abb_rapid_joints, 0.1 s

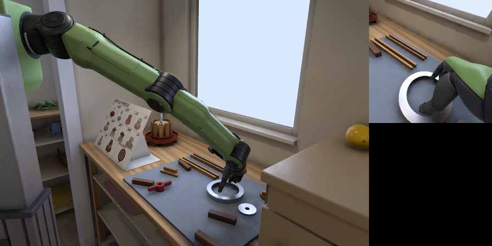R joints -44 58 33 44 101, 93 -680 50, 21 25 -94, 75 -66 -1, 45, tips 15 6 125, 15 88 126, 6 44 74, -10 40 66. Torso joints 828. Camera -695 -447 529, 95 -9 -28, -10 -100 0
MoveAbsJ [-43.6,57.5,32.8,43.8,100.6], vmax, fine, tool0;
g_MoveTo 45.0;
Set_thumb [14.9,5.7,124.7];
Set_index [14.9,87.6,125.9];
Set_middle [6.1,43.9,74.0];
Set_ring [-9.9,40.2,65.6];
Set_torso [828.2];

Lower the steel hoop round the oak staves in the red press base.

MoveAbsJ [-41.2,55.4,33.0,38.9,102.2], vmax, fine, tool0;
Set_thumb [14.9,5.8,124.8];
Set_index [15.0,87.7,125.9];
Set_middle [6.6,43.7,73.5];
Set_ring [-9.9,39.8,65.6];
